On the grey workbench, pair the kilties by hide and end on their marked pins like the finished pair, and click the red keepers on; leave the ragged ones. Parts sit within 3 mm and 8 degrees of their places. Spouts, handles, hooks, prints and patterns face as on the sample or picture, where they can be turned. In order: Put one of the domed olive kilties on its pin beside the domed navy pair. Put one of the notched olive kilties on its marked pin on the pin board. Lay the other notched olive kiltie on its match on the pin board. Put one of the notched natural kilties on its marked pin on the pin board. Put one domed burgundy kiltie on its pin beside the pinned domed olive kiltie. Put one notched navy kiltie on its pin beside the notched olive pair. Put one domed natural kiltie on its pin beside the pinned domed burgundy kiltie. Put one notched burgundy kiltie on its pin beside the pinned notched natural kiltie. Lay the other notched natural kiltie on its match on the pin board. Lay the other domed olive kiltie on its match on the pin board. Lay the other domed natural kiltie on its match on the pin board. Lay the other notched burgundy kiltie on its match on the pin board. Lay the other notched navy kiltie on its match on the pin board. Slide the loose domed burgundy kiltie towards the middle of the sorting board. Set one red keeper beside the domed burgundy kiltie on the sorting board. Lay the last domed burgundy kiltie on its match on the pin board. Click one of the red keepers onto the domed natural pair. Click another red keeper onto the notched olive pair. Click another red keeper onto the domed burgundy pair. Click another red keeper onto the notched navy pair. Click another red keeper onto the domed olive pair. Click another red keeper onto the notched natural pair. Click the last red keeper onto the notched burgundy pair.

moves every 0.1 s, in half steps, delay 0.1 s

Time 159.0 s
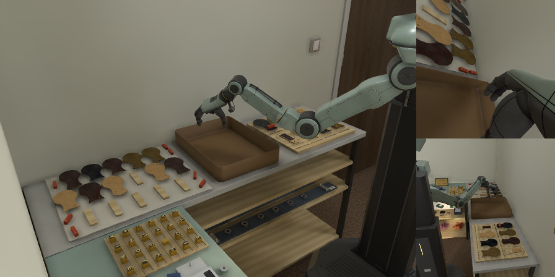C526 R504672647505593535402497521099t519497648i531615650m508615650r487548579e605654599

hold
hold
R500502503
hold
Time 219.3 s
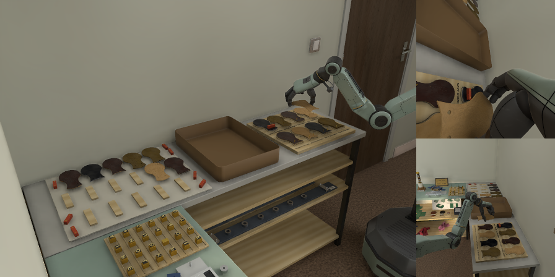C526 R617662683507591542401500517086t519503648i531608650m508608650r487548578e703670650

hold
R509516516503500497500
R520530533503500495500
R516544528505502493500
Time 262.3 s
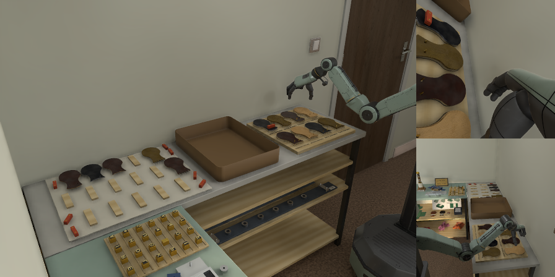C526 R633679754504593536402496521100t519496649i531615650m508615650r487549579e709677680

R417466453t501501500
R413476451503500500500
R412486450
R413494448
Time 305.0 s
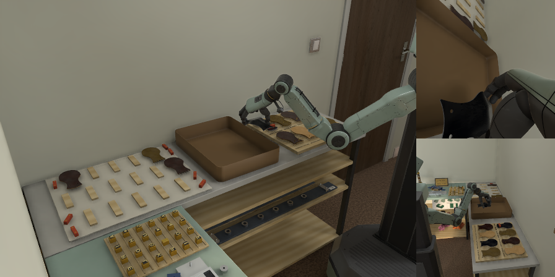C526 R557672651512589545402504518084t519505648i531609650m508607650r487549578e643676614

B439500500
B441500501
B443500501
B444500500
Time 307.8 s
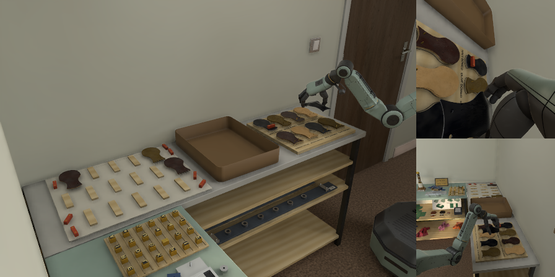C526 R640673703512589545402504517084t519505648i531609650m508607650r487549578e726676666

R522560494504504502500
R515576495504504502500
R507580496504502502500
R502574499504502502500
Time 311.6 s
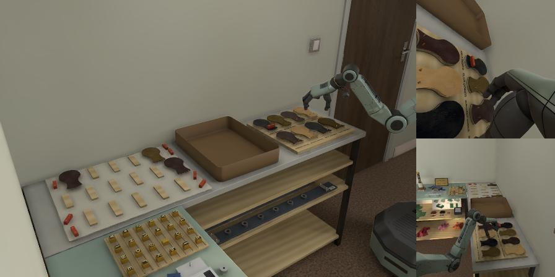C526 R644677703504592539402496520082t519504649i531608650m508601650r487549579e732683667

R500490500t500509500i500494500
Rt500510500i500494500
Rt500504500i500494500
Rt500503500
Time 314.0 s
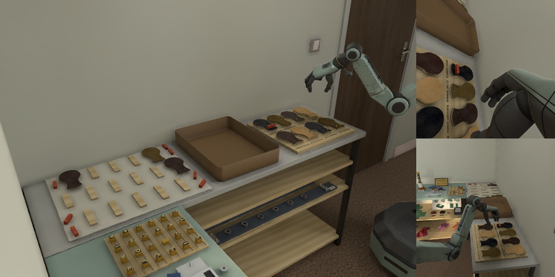C526 R644652703504592539402496520061t520516649i531596650m508596650r487548579e730661668

B511500500
B515500500
B519500500
B522500500
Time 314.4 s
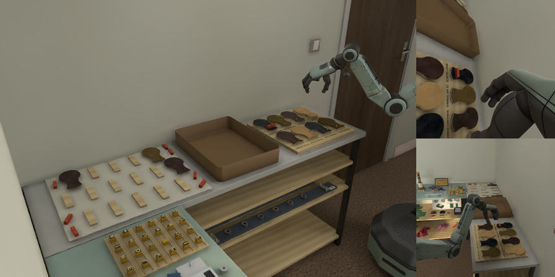C526 R639652700504592539402496520061t520516649i531596650m508596650r487548579e726661665

B525500501
B529500501
B532500500
B535500500
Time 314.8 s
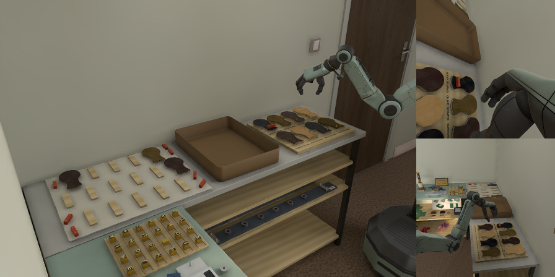C526 R629652693504592539402496520061t520516649i531596650m508596650r487548579e716661659

B538500500
B540500501
B543500501
B546500501
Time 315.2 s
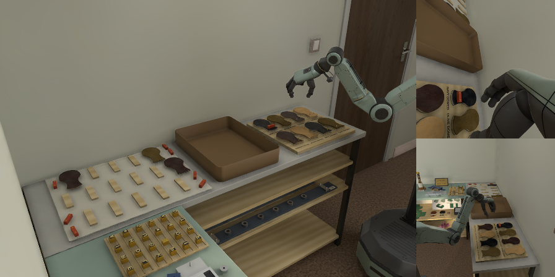C526 R614652684504592539402496520061t520516649i531596650m508596650r487548579e702661650

B549500500
B551500500
B553500501
B555500501
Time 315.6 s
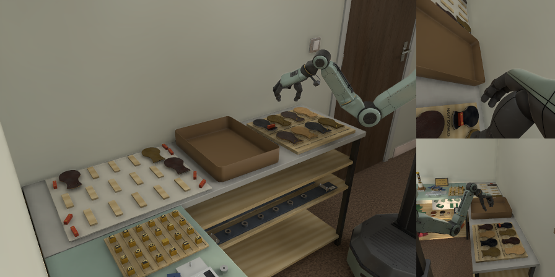C526 R596652672504592539402496520061t520516649i531596650m508596650r487548579e684660638

B557500501
B558500500
B560500500
B562500501
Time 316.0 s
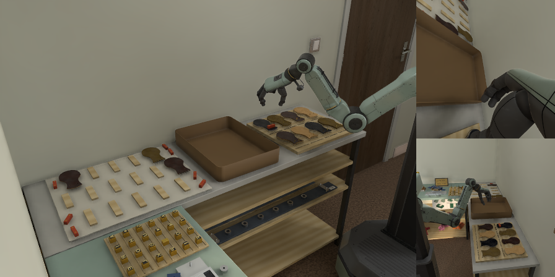C526 R577652659504592539402496520061t520516649i531596650m508596650r487548579e663660624

B563500501
B564500501
B565500501
B565500501
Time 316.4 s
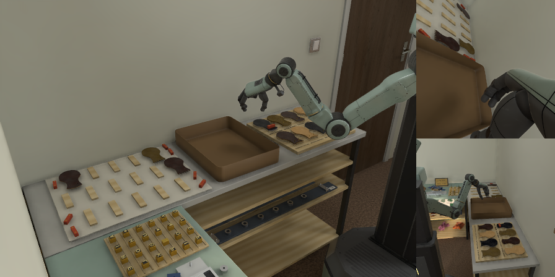C526 R550652641504592539402496520061t520516649i531596650m508596650r487548579e639660608

B566500501
B567500501
B567500500
B566500500
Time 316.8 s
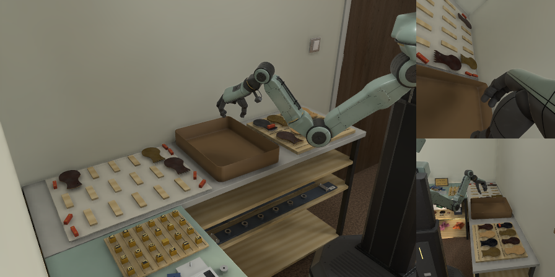C526 R528652627504592539402496519061t520516649i531596650m508596650r487548579e614660592

B566500501
B566500501
B565500501
B564500501
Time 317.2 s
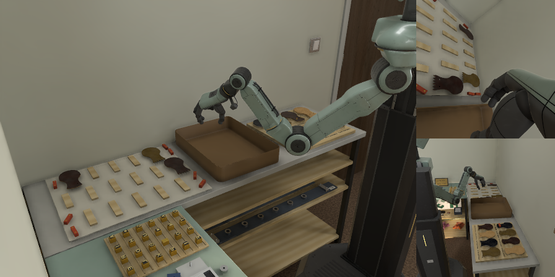C526 R500652608504592539402496519061t520516649i531596650m508596650r487548579e589660575

B563500501
B562500500
B561500500
B559500501
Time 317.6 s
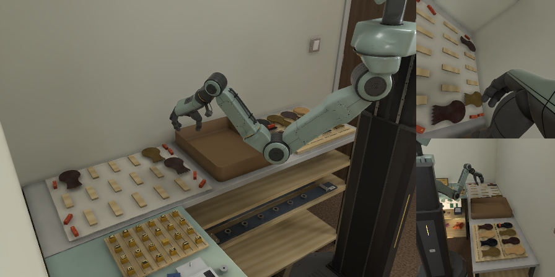C526 R476652592504592539402496519061t520516649i531596650m508596650r487548579e566660560

B558500501
B556500501
B554500501
B552500500
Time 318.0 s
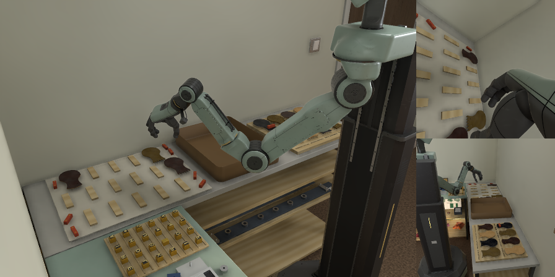C526 R455652578504592539402496519061t520516649i531596650m508596650r487548579e544660545

B550500500
B547500501
B544500501
B541500500
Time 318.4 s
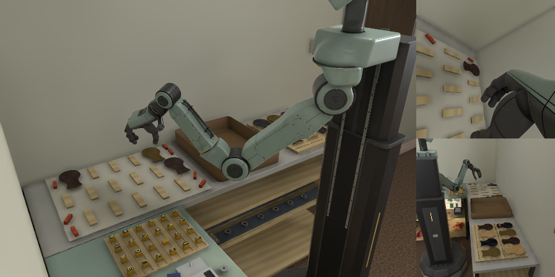C526 R436652565504592539402496519061t520516649i531596650m508596650r487548579e525660533

B539500500
B536500500
B533500501
B530500501
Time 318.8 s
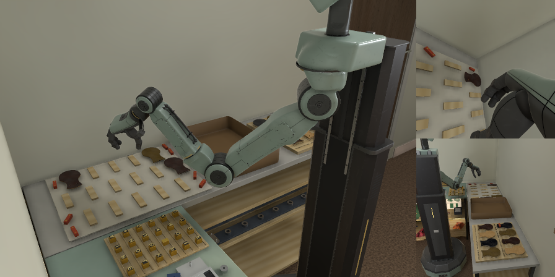C526 R422652556504592539402496519061t520516649i531596650m508596650r487548579e510660523

B527500500
B523500500
B520500500
B517500500
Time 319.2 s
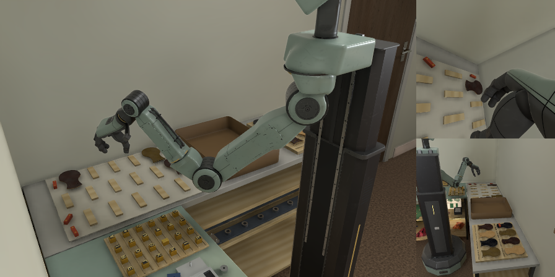C526 R413652549504592539402496519061t520516649i531596650m508596650r487548579e500660516

B513500500
B510500500
B506500500
hold
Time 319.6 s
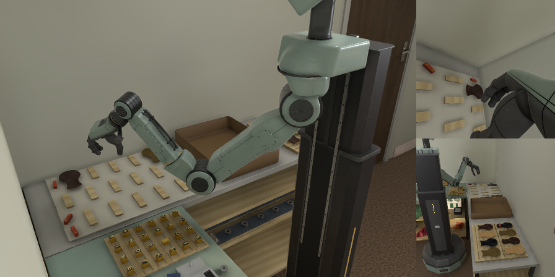C526 R408652546504592539402496518061t520516649i531596650m508596650r487548579e495660512

B500500497
B500500490
B500500482
B500500474
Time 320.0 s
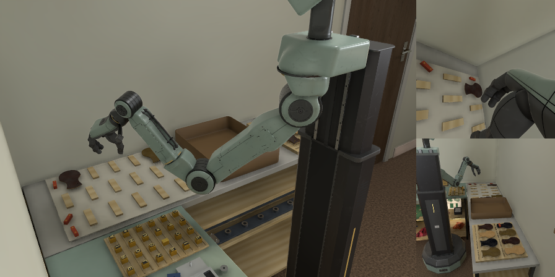C526 R409652549504592539402496520061t520516649i531596650m508596650r487548579e495660513

R501500502 B500500466
R503500503 B500500460
B500500454
B500500449
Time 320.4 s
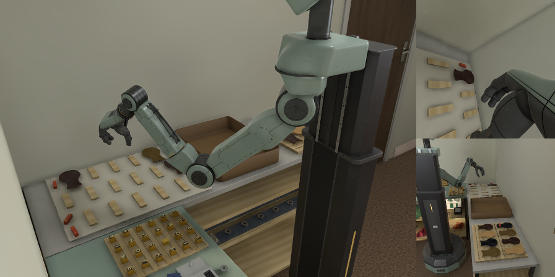C526 R414652569509592538405496531061t520516649i531596650m508596650r487548579e496661522

B500500444
R501500502 B500500441
B500500438
B500500436
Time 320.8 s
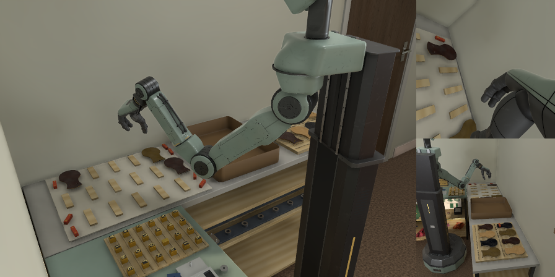C526 R427652598515592536412496547061t520516649i531596650m508596650r487548579e499661537

R500498500 B500500434
B500500435
B500500436
B500500439
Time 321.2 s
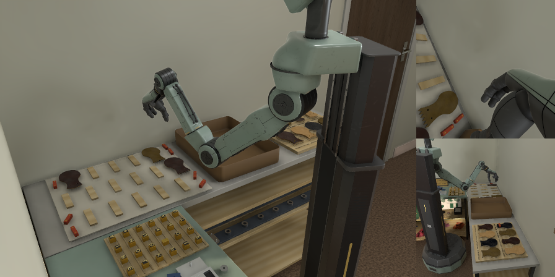C526 R448652628522592532423496564061t520516649i531596650m508596650r487548579e506660554

B500500441
B500500445
B500500450
B500500456
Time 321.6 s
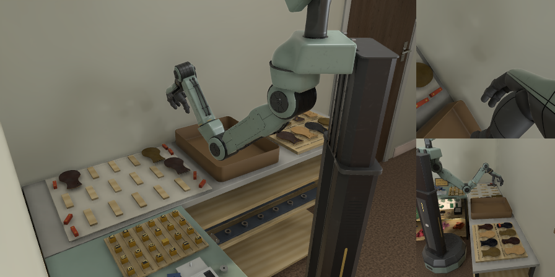C526 R472652650528592527436496577061t520516649i531596650m508596650r487548579e516660568

R499500498 B500500462
B500500468
R499500498 B500500476
R499500498 B500500483
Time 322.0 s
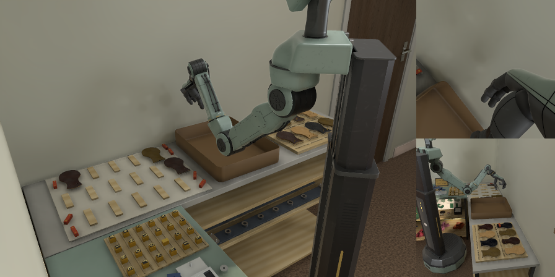C526 R488652662530592524445496583061t520516649i531596650m508596650r487548579e523661575

R497500497 B500500491
R497500497500500500500 B504500498
B513500501
B520500501
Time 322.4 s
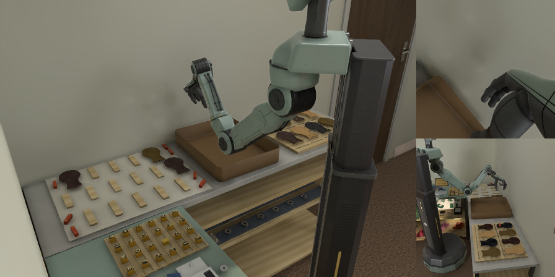C526 R490652664531592524447496585061t520516649i531596650m508596650r487548579e525661577

B520500500
hold
R504496499
hold
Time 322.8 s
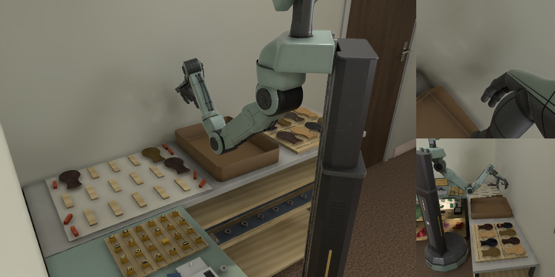C526 R482653666532592523447497585061t520516649i531596650m508596650r487548579e517661579

hold
hold
hold
hold
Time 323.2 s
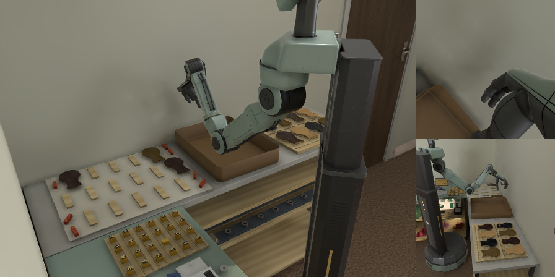C526 R484652666531592523447496585061t520516649i531596650m508596650r487548579e518661579

hold
hold
hold
R474502485500494500500
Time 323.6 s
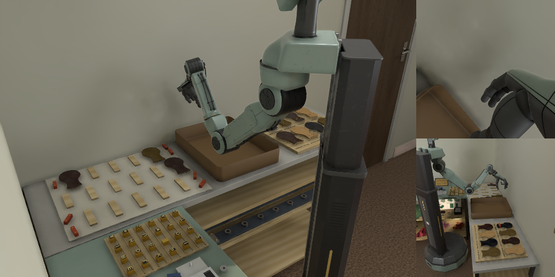C526 R484652665531592524447496585061t520516649i531596650m508596650r487548579e518661579

R450500467502486499500
R431498451502482499500
R416498443502478499500
R409500441502476499500
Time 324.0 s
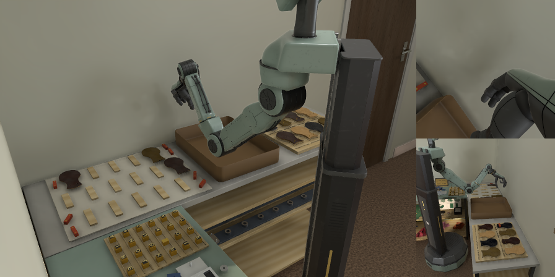C526 R472652658529592528438496578061t519516649i531596650m508596650r487548579e514661575

R412502441502476499500
R412500441502476499500
R412500441503476500500
R412500441503476500500
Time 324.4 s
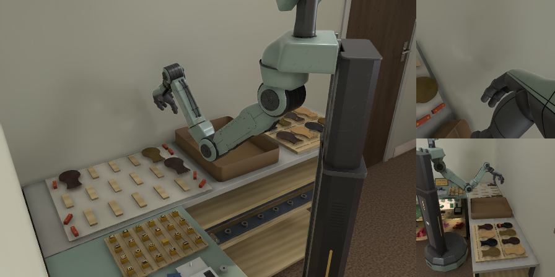C526 R452652644524591534424496565061t519516649i531596650m508596650r487548579e506662568

R412502441502476499500
R412500441501476502500
R412500441501476502500
R412500441503476500500
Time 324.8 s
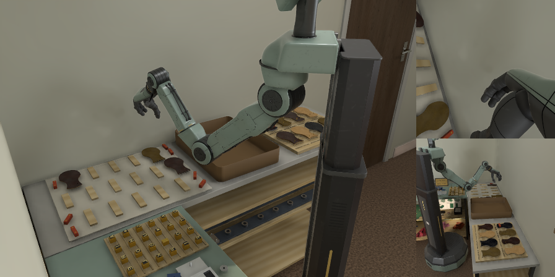C526 R432652631518590540414495550061t519516649i531596650m508596650r487548579e499661561

R412498441503476500500
R413500443501476502500
R413500443501474502500
R413500443503474500500
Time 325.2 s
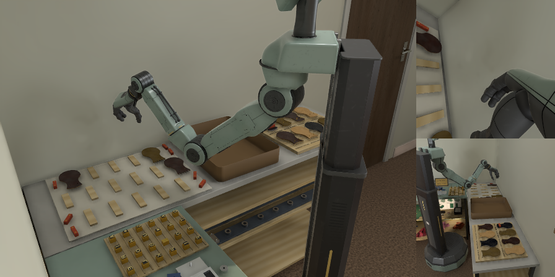C526 R412652618510589544406495533061t519516649i531596650m508596650r487548579e492658556

R413500443503476500500
R412500441503476503500
R412500441503476503500
R413502443501476502500
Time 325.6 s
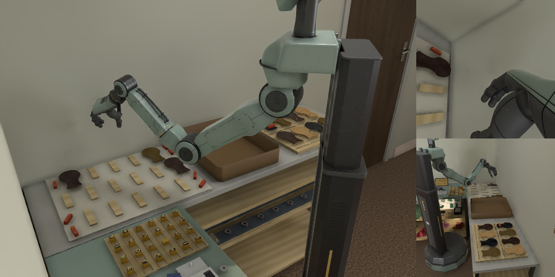C526 R392652605502588547401494515061t519516649i531596650m508596650r487548579e485654550

R413506443501476502500
R415516444503474503500
R416528446503474503500
R423544450503476503500
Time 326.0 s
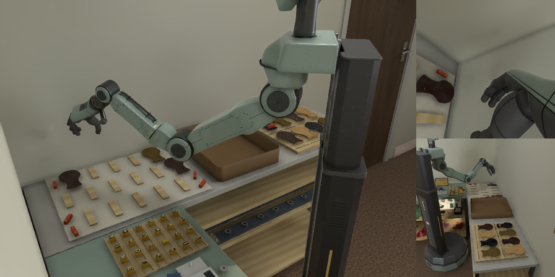C526 R375654593494587548400494498061t519516649i531596650m508596650r487548579e478647545

R430556455501476504500
R443574465501476504500
R454588471501474504500
R469596479503474503500
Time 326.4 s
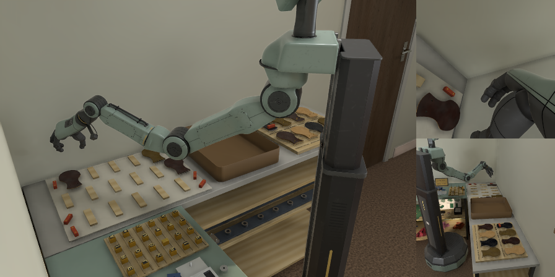C526 R357669582483586548403493478061t519516649i531596650m508596650r487548579e474644542

R482598489503478503500
R492584497501482504500
R498564501500486503500
R503534503498492501500
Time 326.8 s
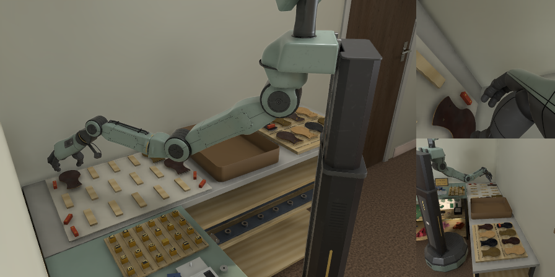C526 R353688579475585546408492463061t519516649i531596650m508596650r487548579e476645542

R503510503
R501500502
hold
R500504500
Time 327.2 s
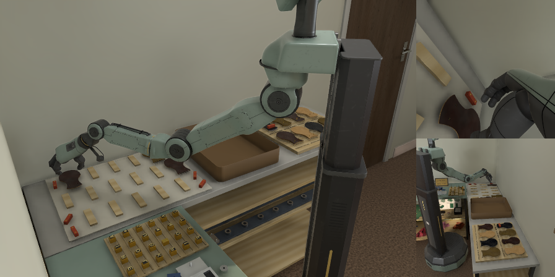C526 R353690579473585545408492461061t519516649i531596650m508596650r487548579e476646543

R498520501
R497536500501500502500
R497548500
R500556500
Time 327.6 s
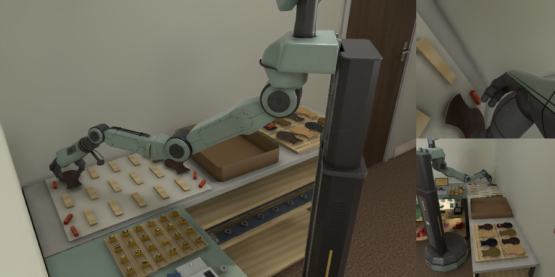C526 R353696579473585545408492461061t519516649i531596650m508596650r487548579e476646543

R500546500
R500532500
R500514500
hold
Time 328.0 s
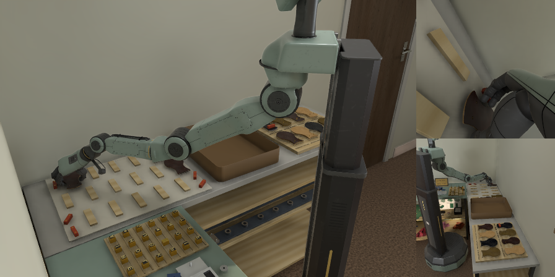C526 R352705579473585545408492461061t519516649i531596650m508596650r487548579e475645543

hold
R500504500
Rt502500500
Rt502501500i500498500m500498500
R500506500t501505500i500494500m500495500
R500508500t501508500i500491500m500492500
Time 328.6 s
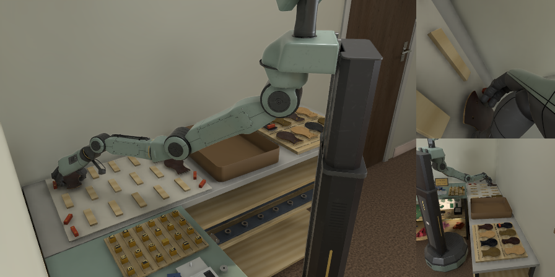C526 R352705579473585545408492461060t518516649i530595650m508595650r487548579e475644543

Rt501511500i500494500
Rt501500500i500493499m500495500
Rt501500500i500497499m500499500
Rt502502499i500496499r500500499
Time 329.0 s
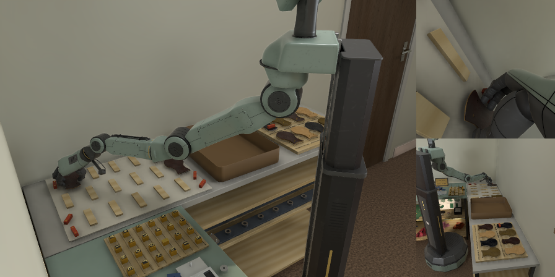C526 R352705579472585545409491461050t518521649i530591650m508587650r487548579e475644543

R503506500r500500498
R503502500t502503500r500500497
R509492495
R516484488
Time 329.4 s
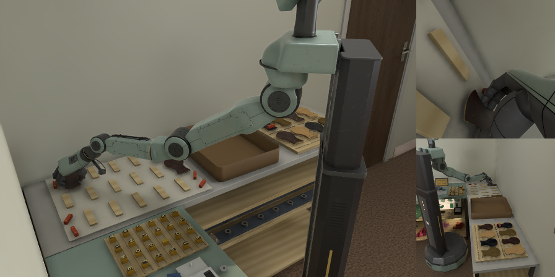C526 R353705579473585545408491461050t519521648i530591650m508588650r487548577e475645543

R527486476500498500500
R538492467
R548498461
R553500457
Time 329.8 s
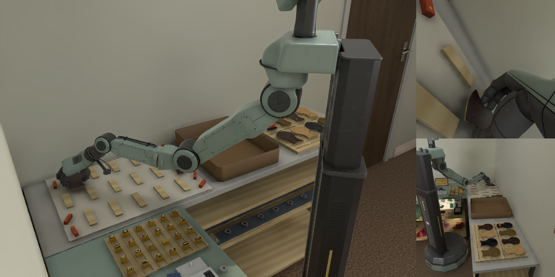C526 R358703574472585545409491460050t519520649i531591650m508588650r487548576e483656540

R554502456
R554500456
R553500454500498497500
R553502454
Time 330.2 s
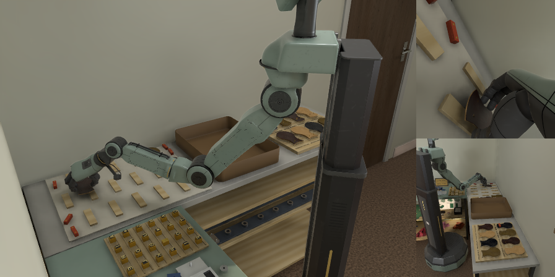C526 R372702563472585545409491459050t519520649i531591650m508588650r487548576e494669534

R550504460
R544506462
R530512474
R517520486
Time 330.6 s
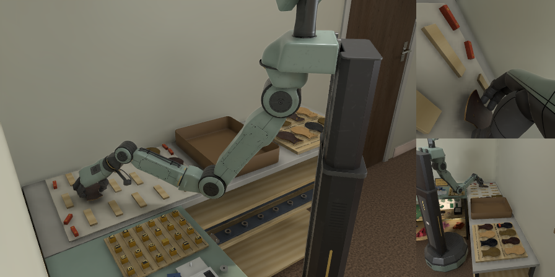C526 R382703555472585545409492459050t519520649i531591650m508588650r487548576e505677529

R506514495
hold
R502506499
hold
R500500500500500500500
